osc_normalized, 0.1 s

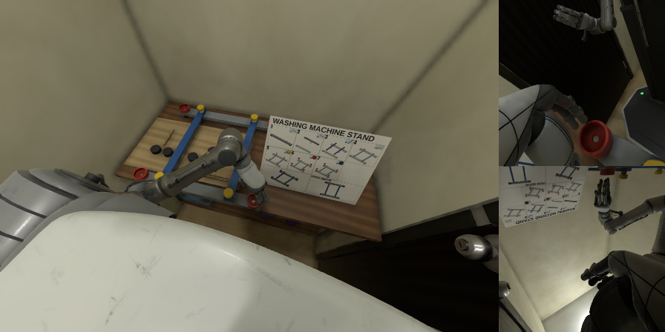R 80 -291 192, 44 -35 82, 51 85 9, 104, tips 9 -10 133, 25 112 135, 7 113 135, -11 113 131. L 363 117 90, 1 0 -100, 36 93 1, 63, tips 12 -11 134, 26 -90 136, 7 -90 135, -11 -44 65. Base. Camera 114 26 719, 49 20 -85, 38 -93 0

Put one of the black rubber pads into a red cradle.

[0.000, 0.000, 0.000, 0.000, 0.000, 0.000, -1.00, 0.000, 0.000, 0.000, 0.000, 0.000, 0.000, 0.000, 0.000, 0.000, 0.000, 0.000, 0.000, 0.103, 0.121, -0.002, 0.000, -0.001, 0.147, -0.17, 0.000, -0.006, 0.001, 0.000, 0.000, 0.000, 0.000, 0.000, 0.000, -0.002, 0.001, 0.007, 0.000, 0.000, 0.000]
